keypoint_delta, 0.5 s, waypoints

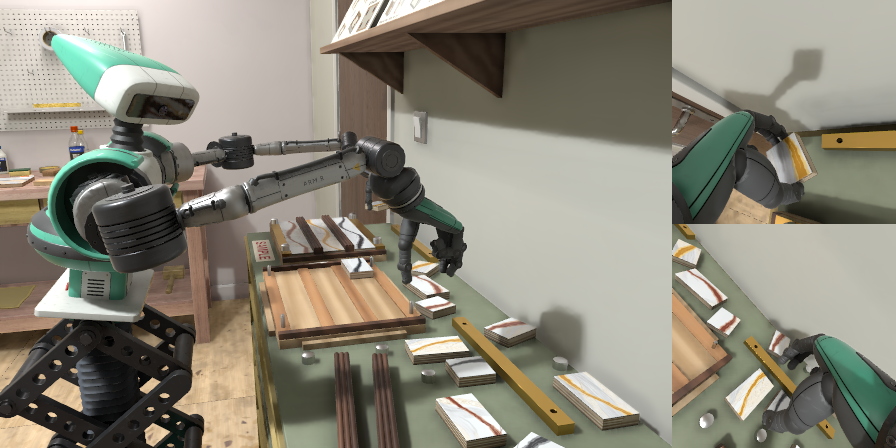R 142 294 820, 0 100 1, 88 0 48, 64, tips 15 7 124, 24 86 126, 6 87 125, -10 41 66, -21 39 60. L 124 366 1650, 0 100 0, -73 0 -68, 55, tips 15 -12 125, 24 -82 125, 6 -82 125, -10 -40 61, -21 -40 55. Base. Camera 463, 0 25 97, 100 2 0

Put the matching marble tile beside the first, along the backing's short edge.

R500500500504500502496500498t500500500i500500500m500500500r500500500l500500500 L459486391495500533502501466t500492499i500504500m500505499r500499496l500499497 B500500500
